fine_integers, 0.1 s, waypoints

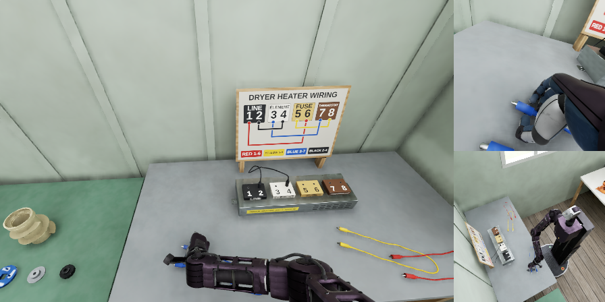R 432 109 819, 12 40 -91, 96 -29 0, 13, tips 14 22 91, 14 57 91, 5 37 62, -9 34 55, -18 33 50. Base. Head -3 42. Camera 134 -6 1538, 74 -4 -67, -5 -100 0
43174,10878,81860,-22845,-16938,-5040,1262,1418,2187,9078,1424,5740,9115,522,3677,6202,-857,3392,5528,-1814,3322,5005,0,0,0,-550,7355

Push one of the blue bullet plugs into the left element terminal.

43160,10864,81943,-22877,-16808,-5109,379,1415,2686,9078,1542,4876,9210,522,3682,6216,-874,3360,5372,-1795,3323,5018,46,66,3,-550,7355
